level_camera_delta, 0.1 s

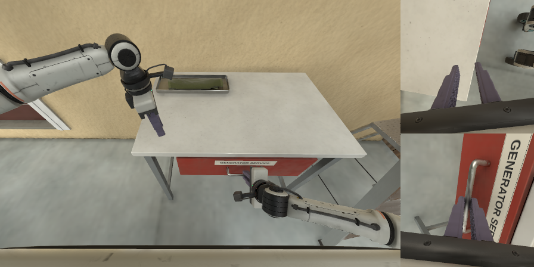R 199 636 270, 0 78 62, 0 -62 78, 12. L -141 411 344, 10 99 0, 34 -3 -94, 31. Base. Head 0 52. Camera 1328, 0 79 62, 100 0 0

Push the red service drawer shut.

R500499509503501500490 L500501501500500500500 B500500500 E500501
